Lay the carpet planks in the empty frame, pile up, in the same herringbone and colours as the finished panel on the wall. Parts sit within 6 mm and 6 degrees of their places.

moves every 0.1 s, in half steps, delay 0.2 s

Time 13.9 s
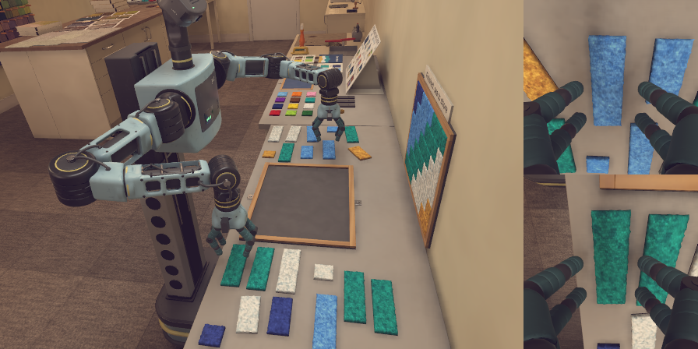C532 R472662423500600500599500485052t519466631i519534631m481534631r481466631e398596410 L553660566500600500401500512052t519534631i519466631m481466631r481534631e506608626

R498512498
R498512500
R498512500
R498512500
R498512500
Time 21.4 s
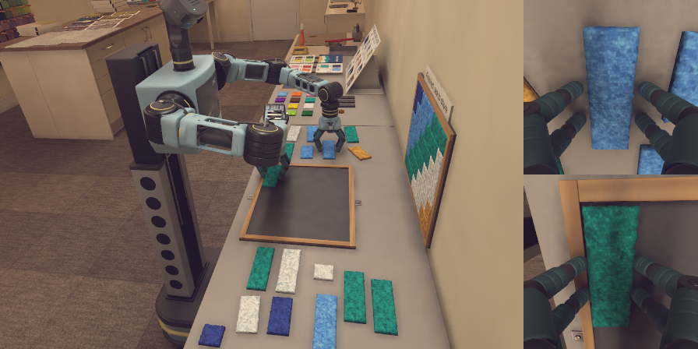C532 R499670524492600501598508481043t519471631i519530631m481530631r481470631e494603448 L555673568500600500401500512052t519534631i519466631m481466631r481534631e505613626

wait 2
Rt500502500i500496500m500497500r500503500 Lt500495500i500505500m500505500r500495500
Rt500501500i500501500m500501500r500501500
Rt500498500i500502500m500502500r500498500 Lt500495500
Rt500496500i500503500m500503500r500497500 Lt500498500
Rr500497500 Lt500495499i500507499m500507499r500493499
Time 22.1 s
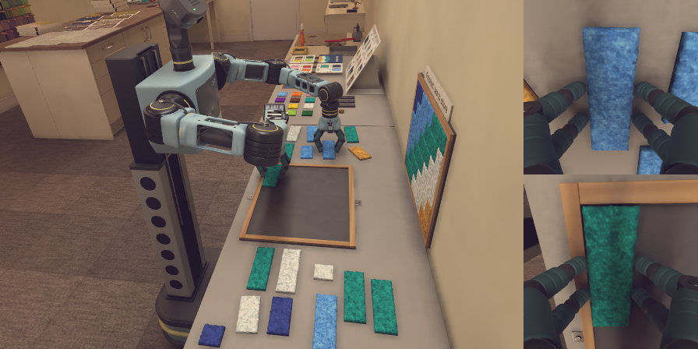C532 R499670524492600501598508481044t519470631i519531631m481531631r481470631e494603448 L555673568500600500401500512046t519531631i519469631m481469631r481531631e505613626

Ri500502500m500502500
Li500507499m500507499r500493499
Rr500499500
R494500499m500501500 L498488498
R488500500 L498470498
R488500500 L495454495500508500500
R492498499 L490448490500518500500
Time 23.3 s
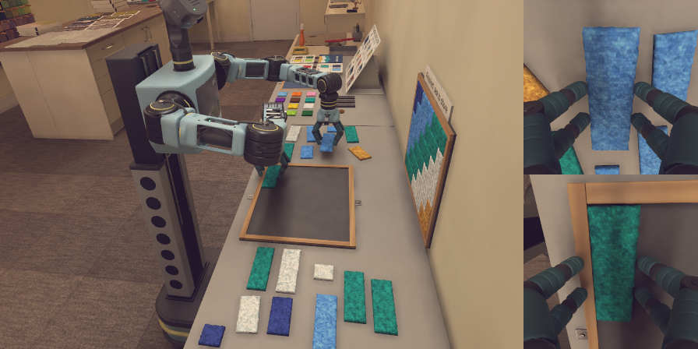C532 R498668524492600501598508482051t519466631i519534631m481534631r481467631e494602448 L553663565500600500404500527043t519530631i519470631m481470631r481530631e506610626

R523476402 L471498463500540500500
R529492383500500498500e446484406 L471498465500540500500e511496484
R530498375e435486404 L471498463500542500500
R532500374498500498500e431490411 L469498465500542500500
R530500375498502498500e429490422 L469500465500542502500
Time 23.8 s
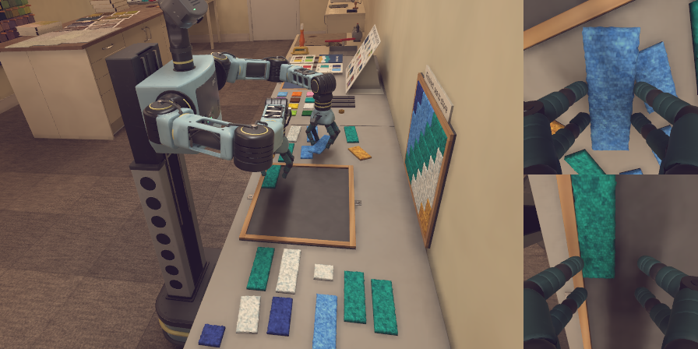C532 R502661509493600502598507482051t519466631i519534631m481534631r481467631e488598434 L546661557500600500417500556043t519530631i519470631m481470631r481530631e507610624

R532500376497502496500 L469500467500540502500
R532500376 L471498467500540500500
R532500374 L469498467500540500500
R532500374498500498500 L469498465500542500500
R532500374497500496500 L471500467500542500500
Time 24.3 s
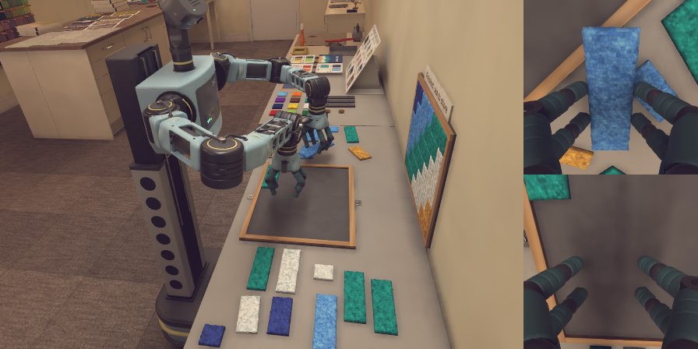C532 R509661483495600502598505481051t519466631i519534631m481534631r481467631e471596416 L541661550500600500437500577043t519530631i519470631m481470631r481530631e510610620

R532500376 L471498465500542500500
R532500376497500496500e453496478 L471498467500540500500
R532500376e460494483 L469498467500540500500
R532498374497500496500e469494487 L469500467498540500500
R532498376 L469500467498542500500
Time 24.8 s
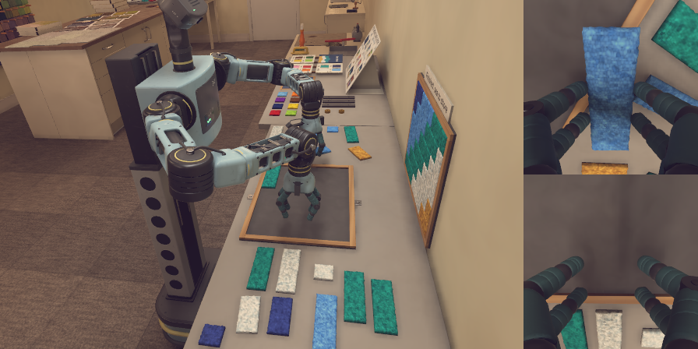C532 R516661455497600501598504481051t519466631i519534631m481534631r481467631e457596408 L534661543500600500465500594043t519530631i519470631m481470631r481530631e512611615

R532496376497502496500 L471500467498542500500
R532496376 L471502467500542500500
R530494387497502496500 L474510470500540500500
R525494406497500496500 L477520476500536500500
R517496436 L483522485500528500500
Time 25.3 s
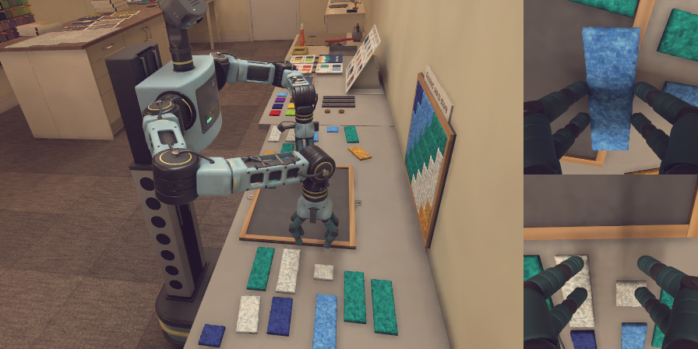C532 R523661427498600501598502480051t519466631i519534631m481534631r481467631e451595405 L528661535500600500497500600043t519530631i519470631m481470631r481530631e514611609

R508498468 L491514494
hold
hold
hold
L498500502
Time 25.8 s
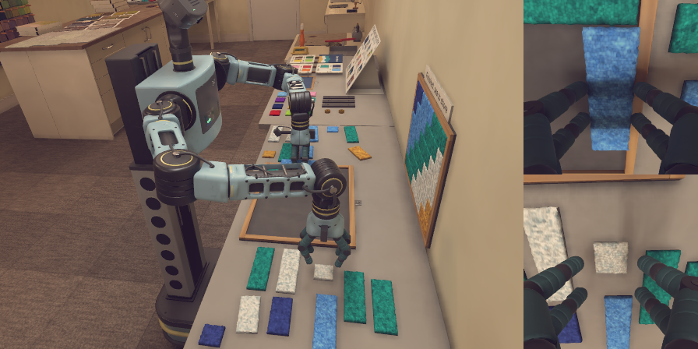C532 R528660410500600501598501480051t519466631i519534631m481534631r481467631e452595406 L524665530500600500518500598043t519530631i519470631m481470631r481530631e515613606

hold
R499496504 L499500504
R499496506
R499496506 L499500504
hold
hold
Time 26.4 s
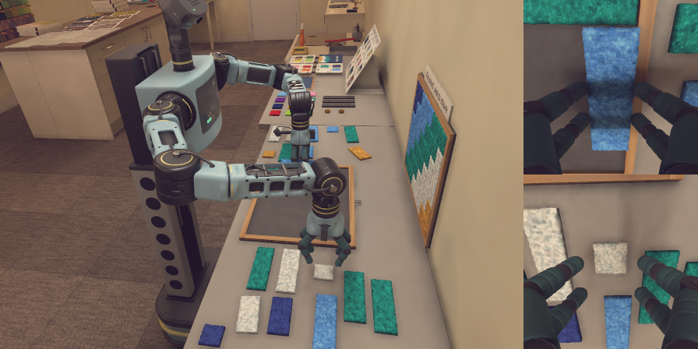C532 R528660411500600500598500480051t519466631i519534631m481534631r481467631e452595406 L524665530500600500518500598043t519530631i519470631m481470631r481530631e515613606

hold
R498516502 L498510500506500499500
R498536502 L498518500514500497500
R498550500 L498524500514500497500
R498552500 L500524500510500498500e505500481
R498542500 L498518500
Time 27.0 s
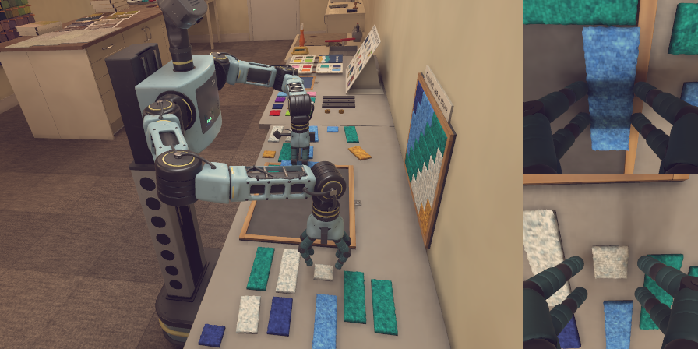C532 R528664411500600500598500480051t519466631i519534631m481534631r481467631e452596406 L524667531501600505518495598043t519530631i519470631m481470631r481530631e515613605

R498532502 L496510503
R498520502 L492504503
R498510502 L492500503
hold
R498500502 L496498503
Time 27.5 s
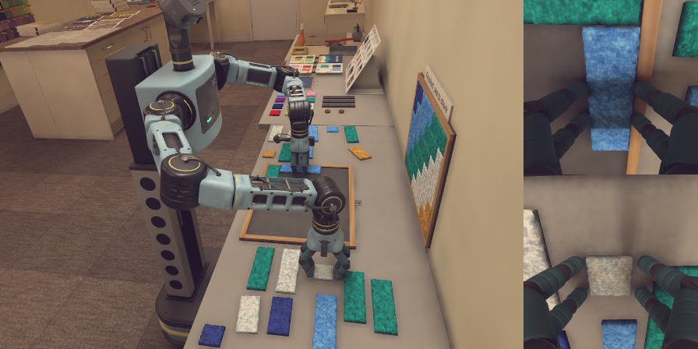C532 R528672411500600500598500480051t519466631i519534631m481534631r481467631e454599406 L524670530501600508518492598043t519530631i519470631m481470631r481530631e516614602

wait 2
Rt500505500i500495500m500495500r500505500 Lt500497500i500505499m500505499r500495499
Lt500499500i500502500m500502500r500498500
Rt500505500 Lt500501500i500499500m500499500r500501500
Rt500502500 Lt500503500i500497500m500497500r500503500
Rt500504499i500493499m500493499r500506499 Lt500503500i500497500m500497500r500503500
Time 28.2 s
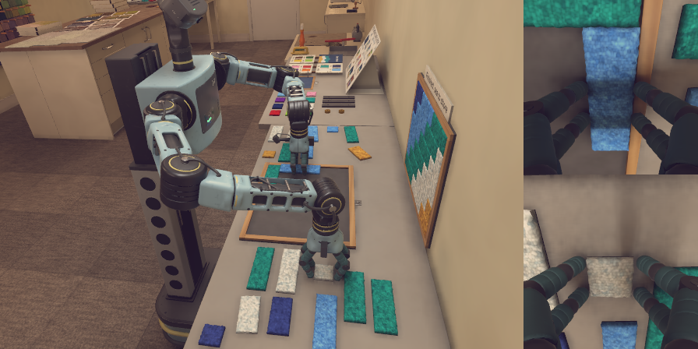C532 R528673411500600500598500480046t519469631i519532631m481531631r481469631e454599406 L523670531501600508518492598044t519530631i519470631m481470631r481530631e515614603

Lr500503500
Rt500504499i500492499m500492499r500507499 Lt500502500
Li500499500m500499500
R498496502 L498500502i500499500
R498480502m500493499 L499500508m500499500
R497460505e500484498 L501500514
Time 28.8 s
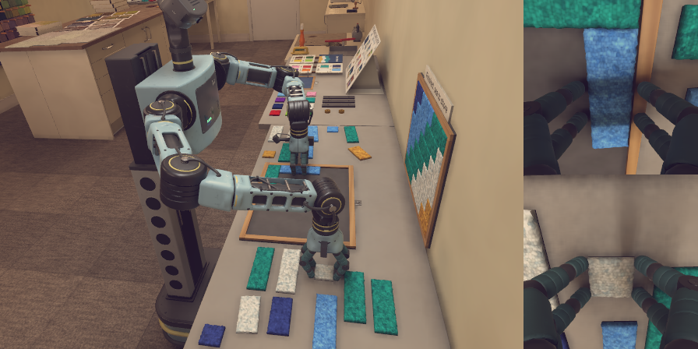C532 R528673411500600500598500480043t519471631i519530631m481530631r481471631e454599406 L523670531501600508518492598050t519534631i519467631m481467631r481533631e515614603

R491448520
R483448542 L499496504
R474458566 L498480500
R467468585 L500462502500498500500
R463478596 L515450517500484500500
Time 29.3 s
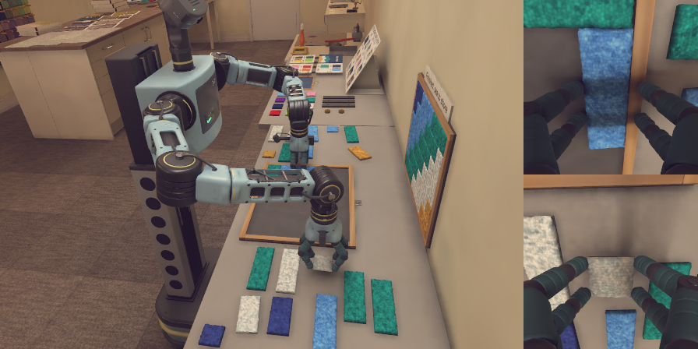C532 R527666413500600500598500480043t519471631i519530631m481530631r481471631e452596406 L524670532501600508518492598052t519534631i519466631m481466631r481534631e515614604

R462488601 L531452537498466500500
R460496601 L554468561498450500500
R460500601 L567486579498442498500
R462500601e517494503 L577496587498438498500
R462500601 L580498589498438498500
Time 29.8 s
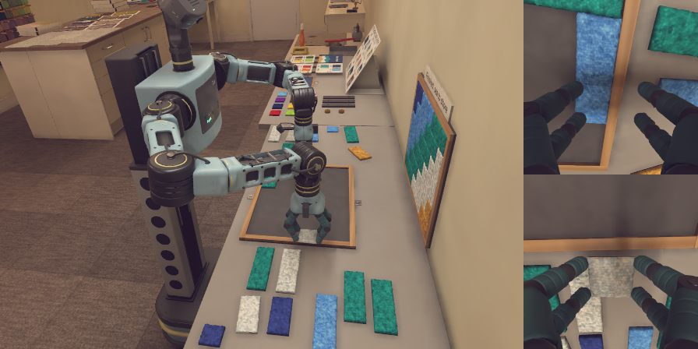C532 R519661434500600499598500480043t519471631i519530631m481530631r481471631e449595405 L528661537500600507502493600052t519534631i519466631m481466631r481534631e515610609

R462498601502498500500 L580500589498438498500
R459500599 L580500589498438498500
R459500599 L578500589498438498500e484486534
R459500599 L578498589497438496500
R461498599 L580498589499438496500
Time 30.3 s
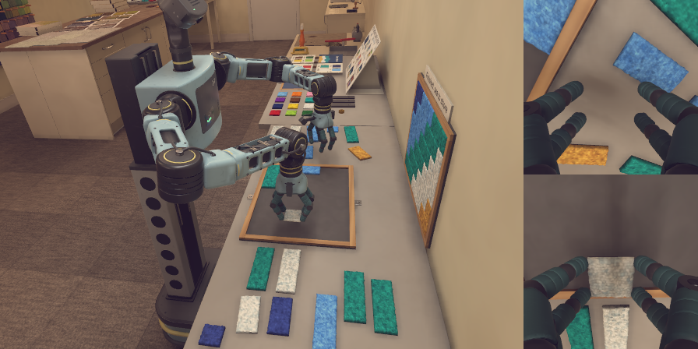C532 R511661456501600500598499481043t519471631i519530631m481530631r481471631e454595406 L547661556497600504455495589052t519534631i519466631m481466631r481534631e510609620

R461498599 L580498589499438496500
R461500599 L580500589499438496500
R461500599e570500546 L577498587499438496500
R461502599 L577496587499440496500
R461506595500498502500 L577494585501440496500
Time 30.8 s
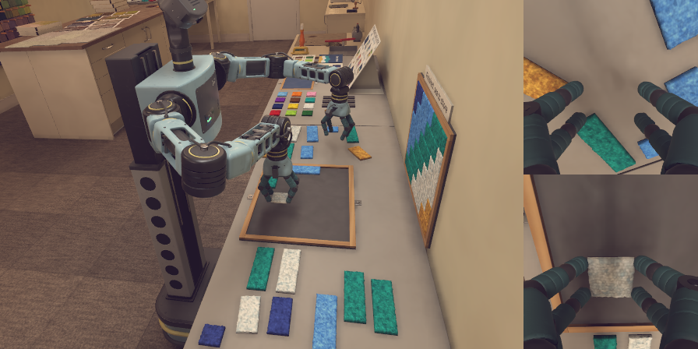C532 R503661478501600500598499481043t519471631i519530631m481530631r481471631e466596412 L565661576497600501418497558052t519534631i519466631m481466631r481534631e507607625

R466516581 L566492573501444494500
R473522564 L551494556501450496500
R483520538502500500500 L528496531501468496500
L512496512502484498500
hold
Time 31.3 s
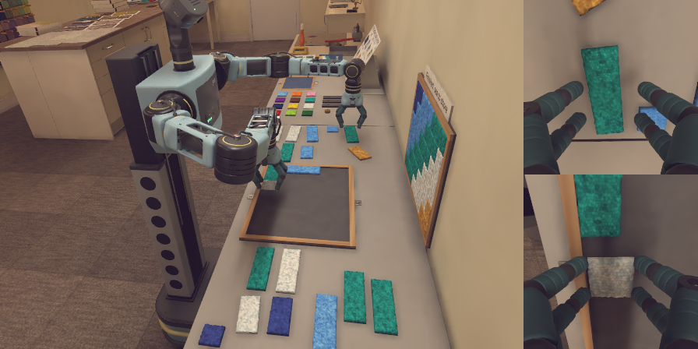C532 R495663498500600499598500482043t519471631i519530631m481530631r481471631e480598424 L581660594499600499401499516052t519534631i519466631m481466631r481534631e510606622

hold
hold
hold
hold
L497498496
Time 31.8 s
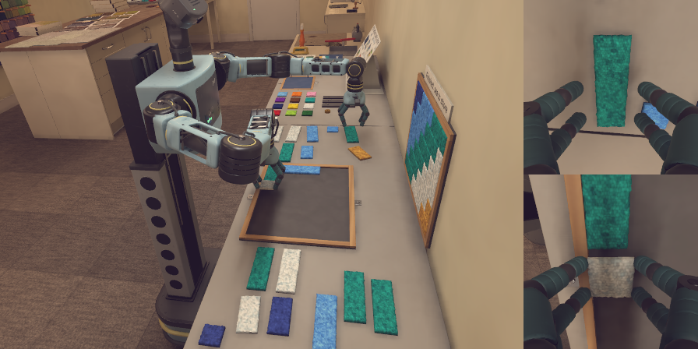C532 R494665500500600500598500482043t519471631i519530631m481530631r481471631e482599426 L583660596500600500400500509052t519534631i519466631m481466631r481534631e510606621

R497500496 L497496494
hold
hold
hold
hold
R499510496501500508500 L497518505
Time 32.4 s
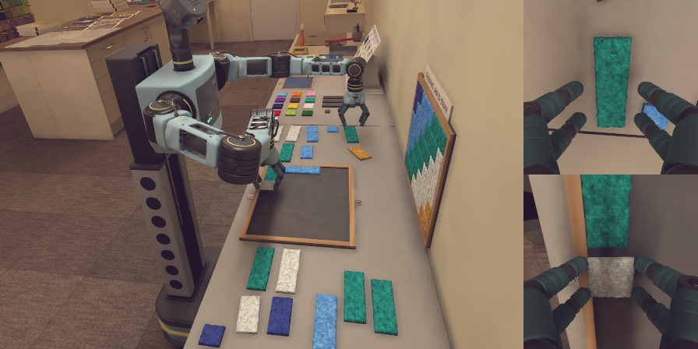C532 R494665500500600500598500482043t519471631i519530631m481530631r481471631e481599425 L583660595500600500400500509052t519534631i519466631m481466631r481534631e510605621

R499520496503500514500 L498536509
R499526496503500514500 L498550511
R500524498502500510500 L498550509
R498518498 L497542507
R498512500 L496532503
R499504504 L498520500
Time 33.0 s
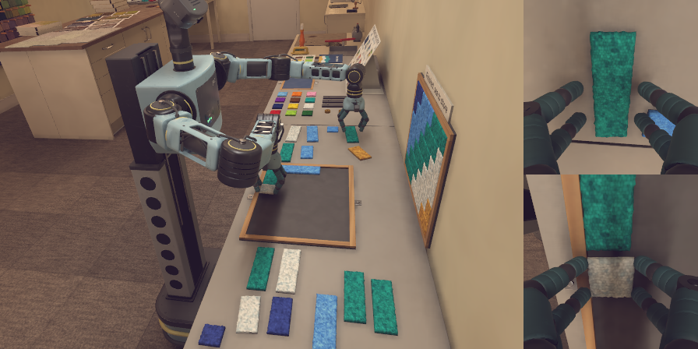C532 R494669499492600501598508482043t519471631i519530631m481530631r481471631e481601425 L583668597499600500400499509052t519534631i519466631m481466631r481534631e510608620

R499500508 L498512498
R499500508
R499500504
hold
hold
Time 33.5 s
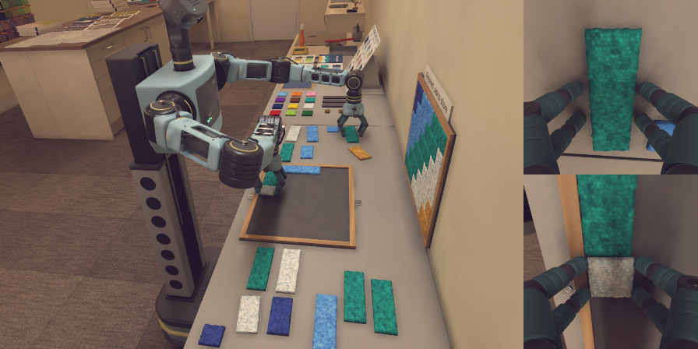C532 R495670500492600501598509482043t519471631i519530631m481530631r481471631e482602426 L583673598500600500400500509052t519534631i519466631m481466631r481534631e510610620

Rt500502500i500497500m500497500r500503500 Lt500495500i500505500m500505500r500495500
Rt500499500i500499500m500501500r500501500
Rt500498500i500502500m500502500r500498500 Lt500495500i500505500m500505500r500495500
Rt500496500i500503500m500503500r500496500 Lt500498500
Rt500497500i500503500 Lt500496499i500507499m500507499r500493499
Rm500502500
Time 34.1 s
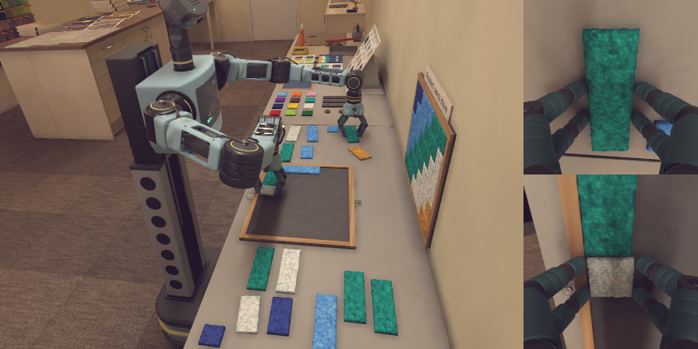C532 R495670501492600501598508482045t519470631i519531631m481531631r481470631e482602427 L583673598500600500400500509045t519530631i519469631m481469631r481530631e510610620

hold
hold
R493498497500500498500t500499500 L496488499
R487498496 L496470499
R485498495499500496500 L490454492e498476511
R491498496 L480448477500502500500e495476515
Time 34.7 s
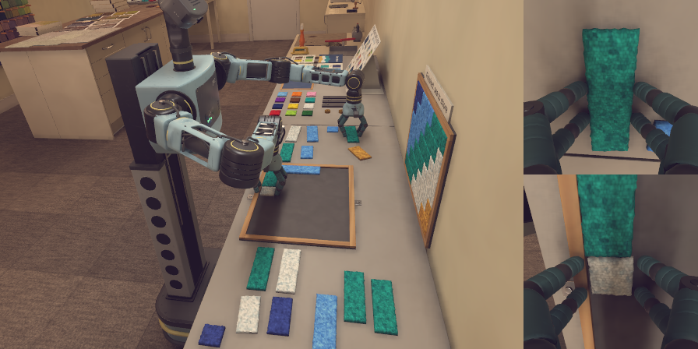C532 R494670501492600501598508482051t519467631i519534631m481533631r481466631e482602427 L583672598500600500400500509043t519529631i519470631m481470631r481529631e510610620

R497488496 L464452460
R500470498 L449460442500502500500
R499456486 L441472432500502500500
R497452462e471468465 L435484425
R497462427 L433494423
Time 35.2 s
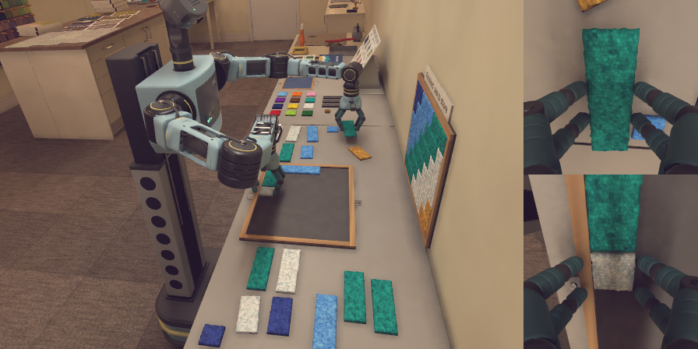C532 R493669500494600501598507482051t519466631i519534631m481534631r481466631e481601426 L579664593500600500400500510043t519529631i519470631m481470631r481529631e508606624

R497478395500500498500 L432498421500502502500
R497492372 L433498423
R495498365 L435498423498504502500
R493500363498500498500 L435498423
R489500364498500498500 L435500425
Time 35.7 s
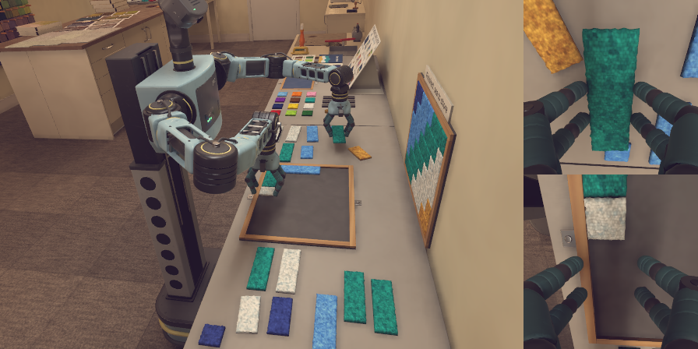C532 R493661483495600502598506482051t519466631i519534631m481534631r481466631e467596413 L563661575500600501401500511043t519529631i519470631m481470631r481529631e506608626

R481500365 L434500427500502500500
R469500367498500498500 L433500425e514508475
R460500369 L435498425500502500500e517504470
R452500371498500498500 L436498426498502500500
R448500373 L436500428
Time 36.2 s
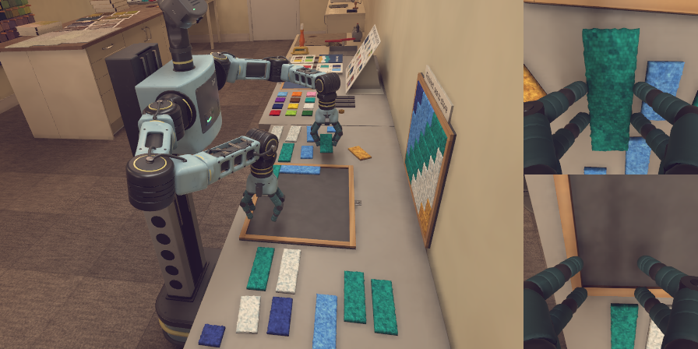C532 R490661453496600502598504482051t519466631i519534631m481534631r481466631e436596402 L549661558500600501401500513043t519529631i519470631m481470631r481529631e508610622

R446500374e385502527 L436500426498502500500
R446500374498500498500e398502529 L436500426
R448500373e412504530 L436500426500504502500
R450500373e434504528 L436500426
R454500370496502499500 L436498426
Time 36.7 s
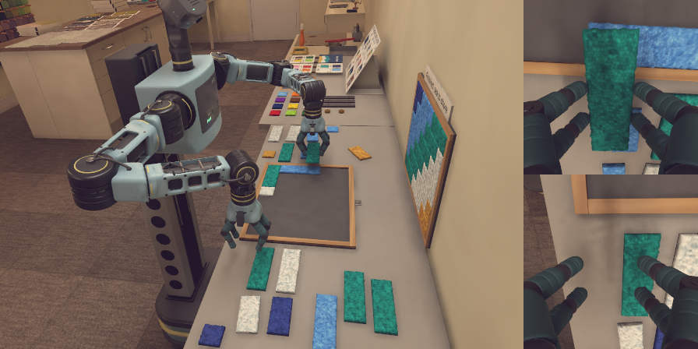C532 R481661428497600502598503482051t519466631i519534631m481534631r481466631e407596406 L536661542501600500401501514043t519529631i519470631m481470631r481529631e512612614

R456500370 L436498426498502500500
R458498370 L436498428
R460496369 L436500428498504500500
R462494369498500498500e504506499 L436504426
R466494380 L441512434
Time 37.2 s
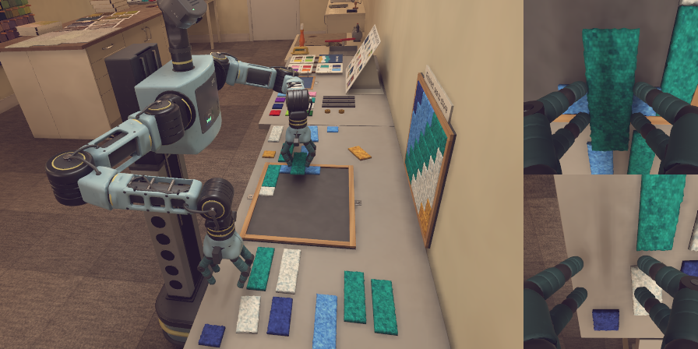C532 R470661396499600501598501481051t519466631i519534631m481534631r481466631e396596411 L521661524500600501401500516043t519529631i519470631m481470631r481529631e516615599

R471496400 L449520444
R479496431 L465520464498502500500
R489496463 L481514483
hold
L498500502
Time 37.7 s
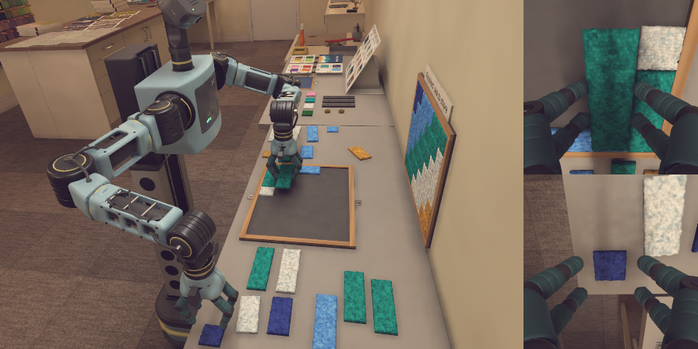C532 R463660371500600502598500481051t519466631i519534631m481534631r481466631e398596410 L509664510500600501402500518043t519529631i519470631m481470631r481529631e516618585

hold
hold
hold
hold
R499498504 L501500506
hold
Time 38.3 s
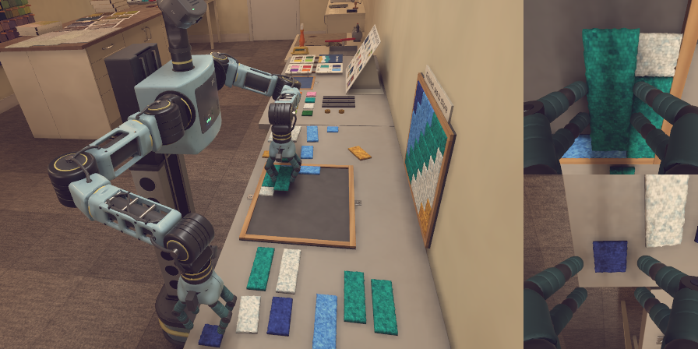C532 R462660369500600500598501481051t519466631i519534631m481534631r481466631e398596410 L508665509500600500402500519043t519529631i519470631m481470631r481529631e516619585

R499498504
L498498502
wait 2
R498516502 L498508502502500510500
R499534504 L500518502503500518500
R499548504500498498500 L500526502503500518500
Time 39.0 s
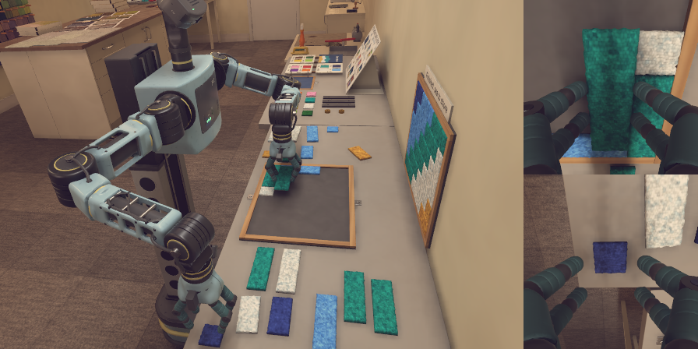C532 R463660370499600500598501481051t519466631i519534631m481534631r481466631e398596410 L508665509500600500402500519043t519529631i519470631m481470631r481529631e516619585

R498550502 L500524502502500512500
R498542502 L498518502501500506500
R498532502 L499510504
R498520502 L499504506
R498510502 L501500508
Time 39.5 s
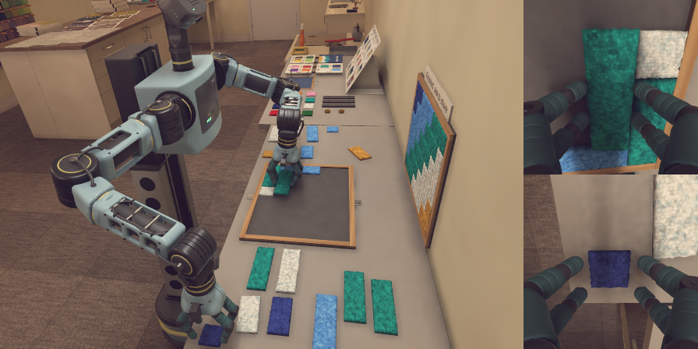C532 R463669370500600500598500482051t519466631i519534631m481534631r481466631e399596409 L508669509490599502402490519043t519529631i519470631m481470631r481529631e515621585

R498504502 L499500506
hold
L499500504
hold
Rr500499500
Rt500505500i500495500m500495500r500505500 Lt500498500i500505499m500505499r500496499
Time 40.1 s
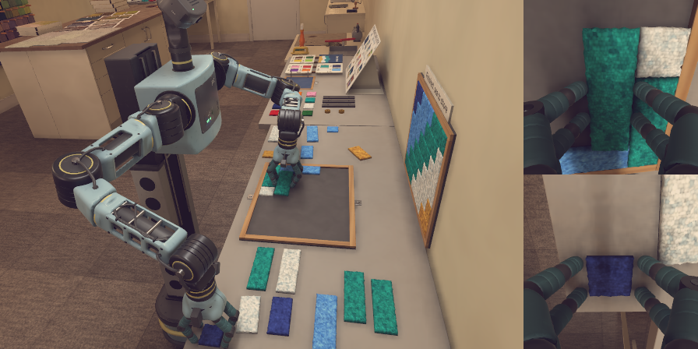C532 R463673370500600500598500482051t519466631i519534631m481534631r481467631e400596409 L508670510489599502402489519043t519529631i519470631m481470631r481529631e515621586

Lt500499500i500502500m500502500r500499500
Ri500495500 Lt500501500i500499500m500499500r500501500
Lt500503500i500496500m500496500r500503500
Rt500504500i500493499m500493499r500507499 Lt500503500r500503500
hold
Ri500492499m500493499r500507499 Lt500502500r500502500
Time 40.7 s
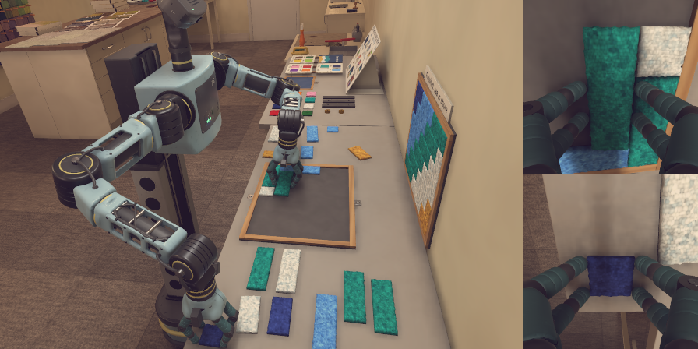C532 R463673370500600500598500482045t519470631i519531631m481531631r481469631e400596409 L508670510489599502402489519046t519531631i519468631m481468631r481531631e515621586

Rt500504499 Lr500502500
R498496502
R498480502 L492498503
R501460506 L487498505e502496500
R511448524 L489498504e502496502
R523448549 L496496503e504494497
R541458578 L500480502
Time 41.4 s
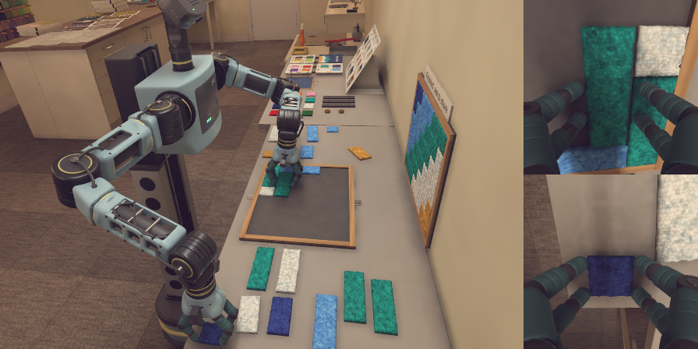C532 R463670370500600500598500482043t519471631i519530631m481530631r481470631e399596409 L507670510489599502402489519051t519534631i519466631m481466631r481534631e515621586

R553468598 L503462504
R560480613e519506492 L505452515
R560490617 L510454533500498498500
R561496619 L518470554
R561498619 L525486569500498498500
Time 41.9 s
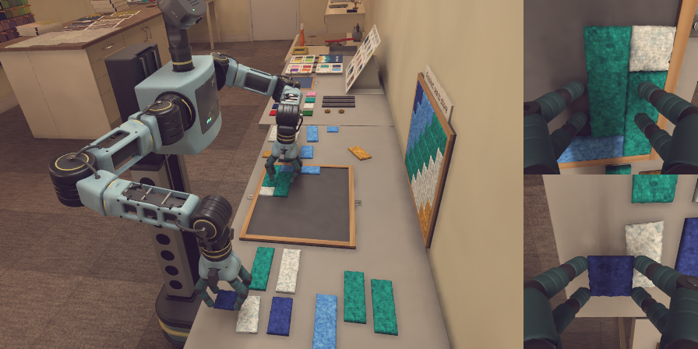C532 R470662384500600500598500482043t519471631i519530631m481530631r481470631e399596409 L507666511489599502402489519051t519534631i519466631m481466631r481534631e516619586

R563498619 L529496578500498498500
R563500619 L529498580
R563500619 L527500580502498498500
R560500617 L527500580502498498500
R560500617 L529500580502498498500
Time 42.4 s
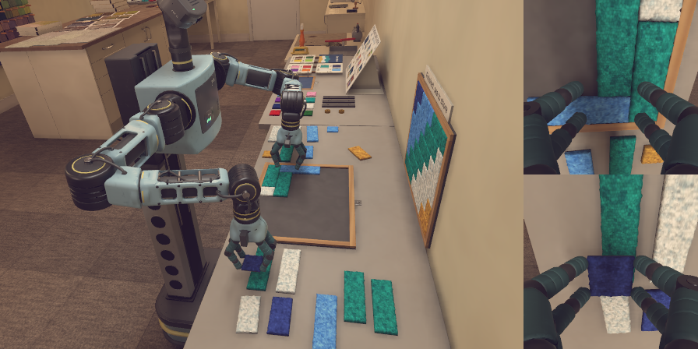C532 R484661410500600499598500482043t519471631i519530631m481530631r481470631e410595405 L512661523491600501402491517051t519534631i519466631m481466631r481534631e515617601

R561498619 L529500580502498498500
R561498619 L529500580500498498500
R561498619e626498509 L529498580500498498500
R562500617e628494521 L527498580499498496500
R562500617 L527500580
